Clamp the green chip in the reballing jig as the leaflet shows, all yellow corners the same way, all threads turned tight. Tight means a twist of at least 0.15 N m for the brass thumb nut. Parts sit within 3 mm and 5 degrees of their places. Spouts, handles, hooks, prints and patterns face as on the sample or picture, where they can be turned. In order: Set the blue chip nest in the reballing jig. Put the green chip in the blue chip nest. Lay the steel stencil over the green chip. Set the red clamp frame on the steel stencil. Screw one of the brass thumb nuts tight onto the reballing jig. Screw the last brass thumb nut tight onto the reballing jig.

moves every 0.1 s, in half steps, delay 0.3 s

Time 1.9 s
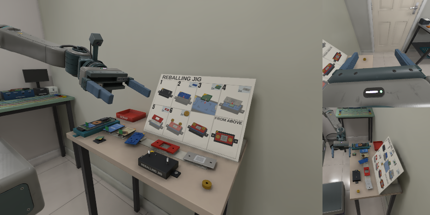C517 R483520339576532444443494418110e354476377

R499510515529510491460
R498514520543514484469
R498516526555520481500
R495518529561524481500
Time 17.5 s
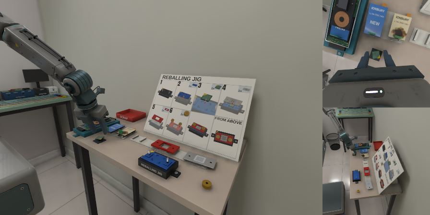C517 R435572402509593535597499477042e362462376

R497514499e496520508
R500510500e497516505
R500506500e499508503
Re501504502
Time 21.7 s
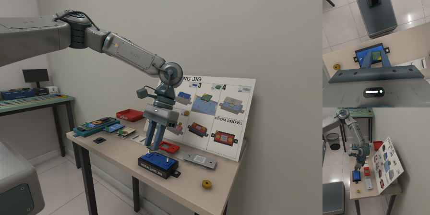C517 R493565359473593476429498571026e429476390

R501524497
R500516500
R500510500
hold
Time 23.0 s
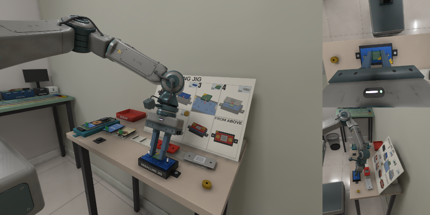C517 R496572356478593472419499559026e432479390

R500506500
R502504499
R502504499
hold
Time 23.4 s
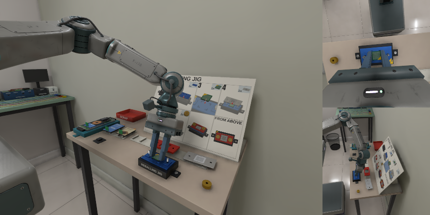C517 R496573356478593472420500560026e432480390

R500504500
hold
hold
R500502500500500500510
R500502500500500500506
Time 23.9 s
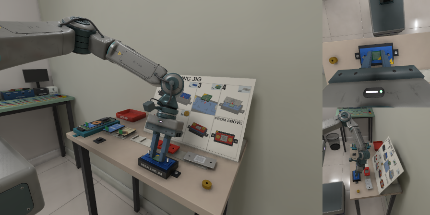C517 R496574356478593472420500560026e432480390

hold
hold
hold
hold
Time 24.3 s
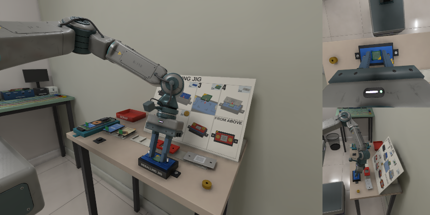C517 R496574356479593472420500560032e432480390

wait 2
R499488498
R500474500e491486499
R503462501499506498500e489484499
R504460501500514494540e491486499
R513474500500528487540
R518492503501540483540
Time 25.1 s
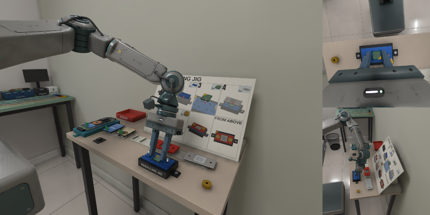C517 R496571356479593472420500560032e432479390

R523500505502554479540
R527500506503562476533e506508500
R529500505503566478500e509514501
R529500505506566479500e509514501
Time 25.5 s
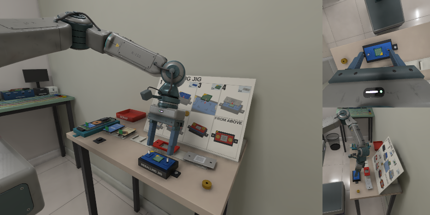C517 R499565357481595476433506574077e431477389

R529500505507566481500
R528500504509568482500
R529500505510568484500e511502496
R529500505510568486500e510508499
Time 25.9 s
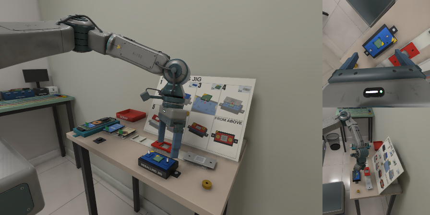C517 R505566358488598486476511596110e432479390

R527500506511568488500
R529500505513568489500
R529500505514568491500e517496493
R527500506515568493500e513502496
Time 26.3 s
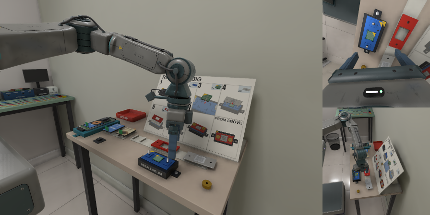C517 R511565359495600497527504596110e435480389

R527500506517568495500e517498493
R527500506518566496500e518492490
R528500504519566500500e520492490
R529500505521568502500e522492489
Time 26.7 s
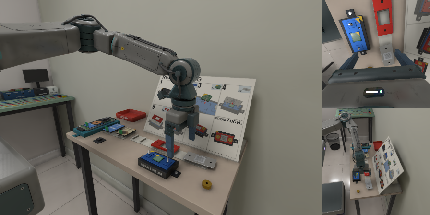C517 R517565361503600508571492570110e438480388

R529500505521566502500e520492490
R529500505522566503500e521490487
R527500506525566507500e521490487
R527500506526564509500e521492487
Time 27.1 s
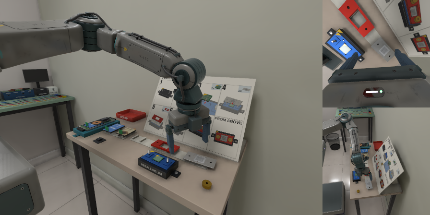C517 R523566362510598519595485526110e443478386

R525500505524558509500
R523502505521548508500
R516512503516534505500
R509524501509522503500
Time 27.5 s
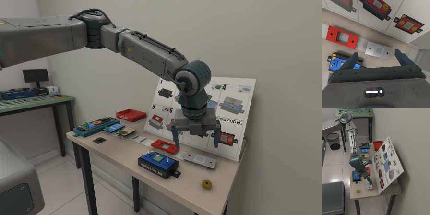C517 R529566363517594530597490476110e447477383

R504530501
R500528500502502499500e509522501
R499518498e505518503
R500510500500500500500
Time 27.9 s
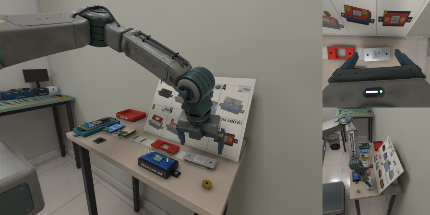C517 R532568364521591536586500450110e451476380

hold
hold
hold
hold
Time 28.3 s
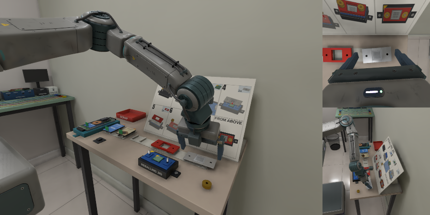C517 R533572364522591536586500449110e452479381

hold
R499506498
R499514498
R499518498
R502516499
R502512499
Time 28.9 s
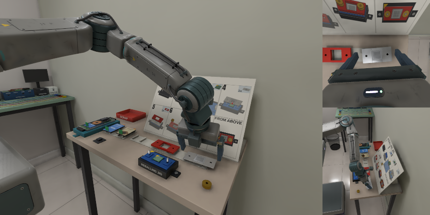C517 R533573364522591536586500449110e452479381

R500510500
hold
R500504500
R500502500500500500484
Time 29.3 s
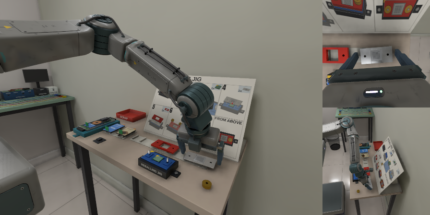C517 R533577364522591536586500449110e454481381

hold
hold
hold
hold
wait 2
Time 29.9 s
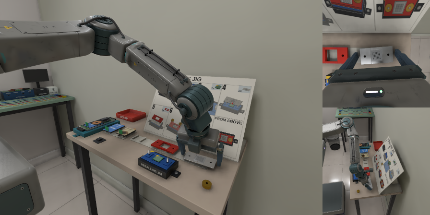C517 R533577364522591536586500449110e454482381

hold
R500500500500500500494
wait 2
R500486500
R500470500e492484501
R494450500e484472501
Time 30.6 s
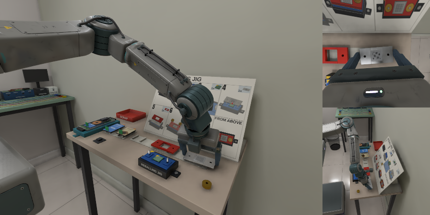C517 R533577364522591536586500449099e454482381

R485442499e477462501
R465454494500502500500e466462506
R443476491500504500500e456468512
R417492489500506500500e444470516
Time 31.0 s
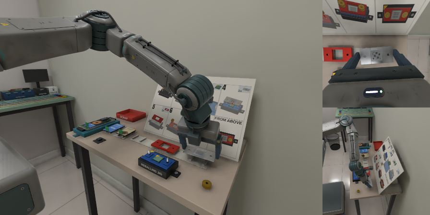C517 R532570364522591536586500449099e452478381

R402498487500508500500e433472519
R399498486500508500500e430476518
R408500487501508502500e437480514
R430502491501506502500
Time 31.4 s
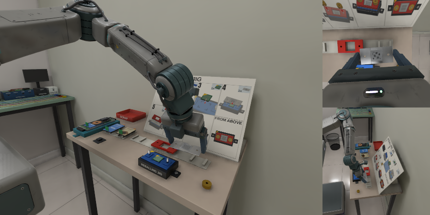C517 R518565362523590536584500446099e443471383

R452506494
R475510495498502501500
R493512498
R500508500
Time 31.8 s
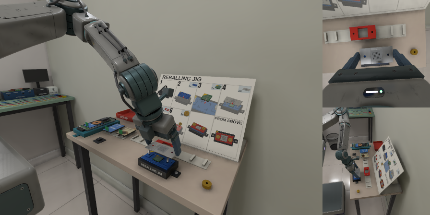C517 R500565359525590535581500441099e429466386

R500504500
hold
hold
R502500499
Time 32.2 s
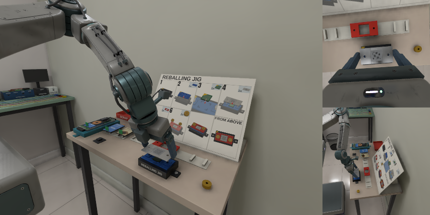C517 R498567359525591534581500441099e427467387

hold
R500500500
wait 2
R500502500
R502506499
R502506499
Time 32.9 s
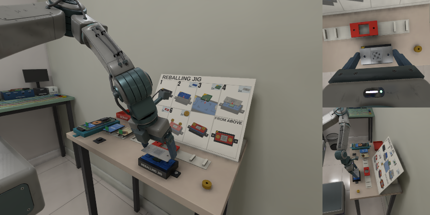C517 R498568359525591534581500441099e428467387

R500504500
R498504501
R498504501
R500506500
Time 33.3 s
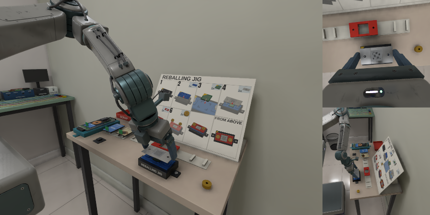C517 R499569359525591534581500441099e428468387

hold
R500502500
hold
hold
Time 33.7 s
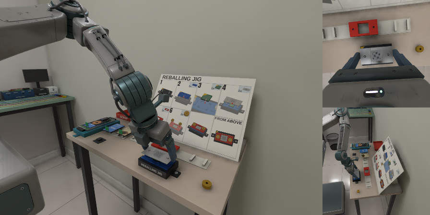C517 R498570359525591534581500441099e428469387

R500504500
R499508498
R499510498
R500510500
R500510500
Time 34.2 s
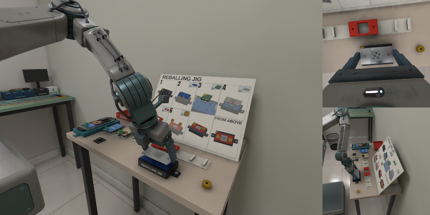C517 R498571359525591534581500441099e429469387

R500508500
R500504500
hold
hold
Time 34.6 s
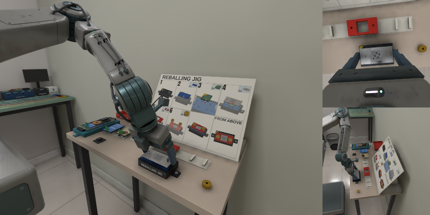C517 R498573359525591534581500441099e430471388

R500500500500500500511
hold
hold
hold
hold
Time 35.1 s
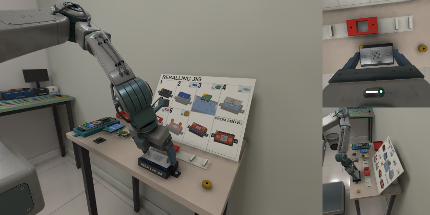C517 R498573359525591534581500441101e430471388

hold
R500486500e494498500
R501472502
R504464511
R507466523
R514478550498498501500
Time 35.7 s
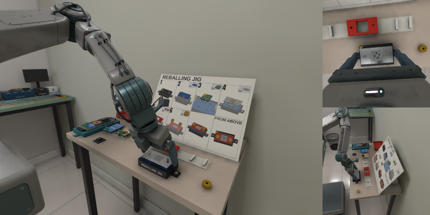C517 R498572359525591534581500441110e429471388

R519492574e468498506
R521500586e470508510
R522502583499500503500e480510509
R518510564
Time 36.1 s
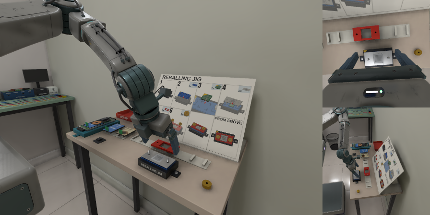C517 R500565364525591534581500441110e425465387

R511522543
R504526520
R502524506
R499518498
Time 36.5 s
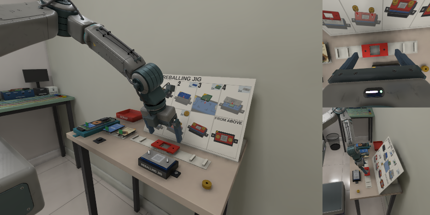C517 R504566381523592533581500442110e420467388

R499510498
hold
hold
R500500500
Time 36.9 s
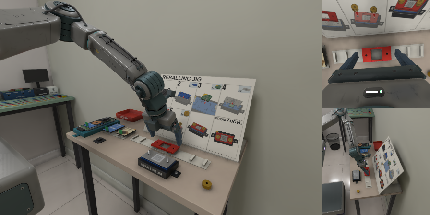C517 R504571384523592533581501442110e421471390

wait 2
R500508500
R500514500
R500518500
R500518500
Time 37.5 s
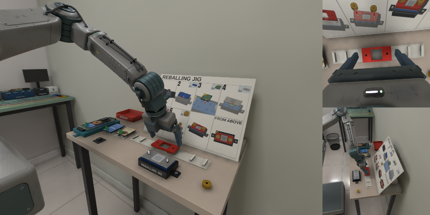C517 R504572384523592533581501442110e422471390

R499514498e501516504
R500510500e499514504
R500506500
hold
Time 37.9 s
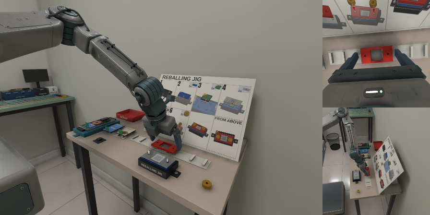C517 R504576384523592533581501442110e423473390

hold
R500500500500500500484
hold
hold
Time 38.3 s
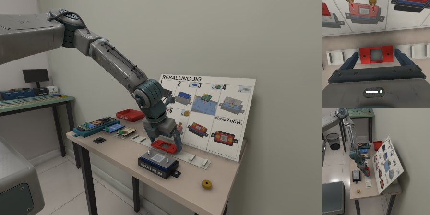C517 R504577384523592533581501442110e423475391

hold
R500500500500500500494
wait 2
R500486500
R499470498
R499452492
R496446482e488462487
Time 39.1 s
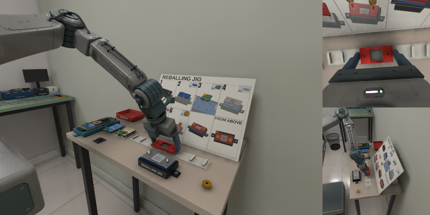C517 R504577384523592533581500442099e423475391

R489458459e493470490
R480480437e506482492
R478494417e520488491
R478500411e529494491
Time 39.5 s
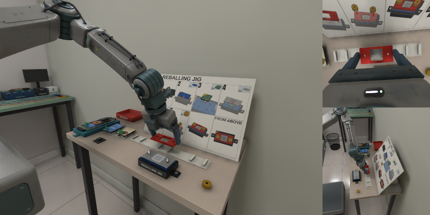C517 R504568382523592533581500441099e421468389

R481500426e527498493
R486502450e522502495
R492508473
R497510490
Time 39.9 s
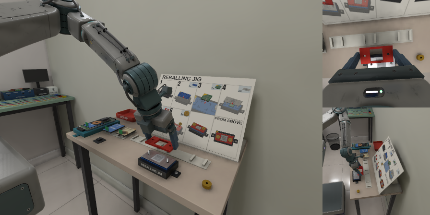C517 R500565366523591533581500441099e424465387

R499506498
hold
hold
hold
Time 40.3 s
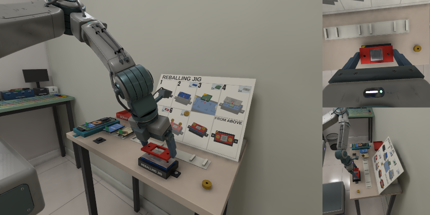C517 R498567358523592533581500442099e427466386

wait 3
R500504500
R500506500
R500506500
R500504500
R500504500
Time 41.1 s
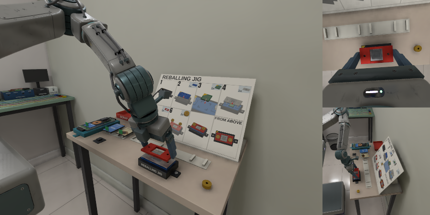C517 R498567358523592533581500442099e428467386

R500504500
R500506500
R500506500
hold
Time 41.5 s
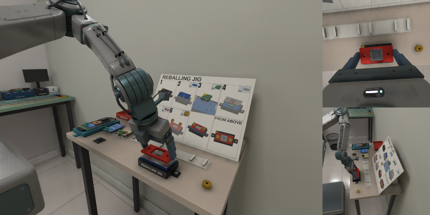C517 R498568359523592533581500442099e428467387

hold
hold
R500504500
R500508500
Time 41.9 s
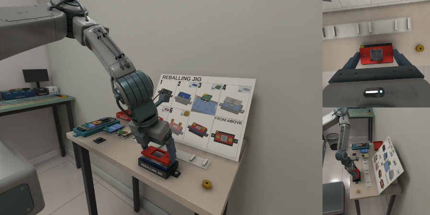C517 R498570359523592533581500441099e429468387

R500508500
R500506500
R500506500
R500506500
hold
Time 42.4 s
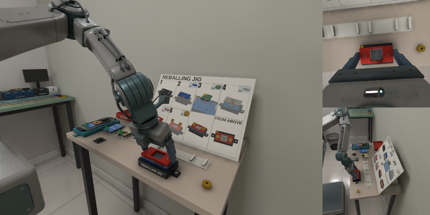C517 R498571359523592533581500442099e429469387

hold
hold
R502502499500502500511
hold
